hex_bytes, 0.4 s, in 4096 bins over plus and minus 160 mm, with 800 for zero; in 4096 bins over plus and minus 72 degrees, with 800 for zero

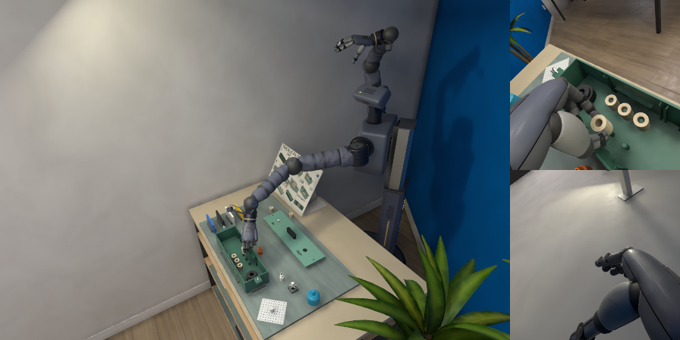R 425 393 1633, -62 73 28, -78 -60 -16, 96, tips 15 -12 123, 21 106 124, 4 106 125, -13 107 122, -28 104 102. L -159 1120 1064, -18 98 -2, -1 2 100, 10, tips 15 -28 124, 15 -62 125, 7 -45 63, -10 -43 56, -22 -42 50. Base. Camera 1219, -5 53 84, 100 10 0

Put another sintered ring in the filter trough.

80080080080080080000080080080080080080080080080080080080080080080071369C8C87E77FC8AEFFF800800800800800800800800800800800800800800800800800800
